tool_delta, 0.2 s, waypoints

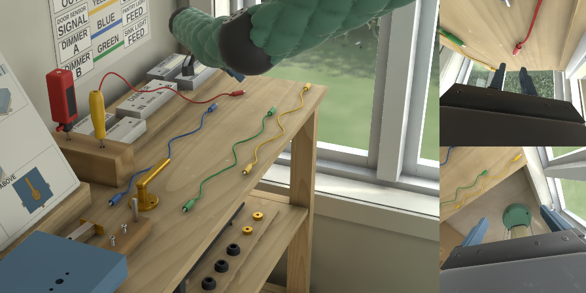R 279 454 1656, 0 100 0, 66 0 75, 110. L 28 732 1741, 56 76 33, -51 -1 86, 30. Camera 795, -1 48 88, 100 2 0

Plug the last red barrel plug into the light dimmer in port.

R500500500500500500500 L505500509503501504500
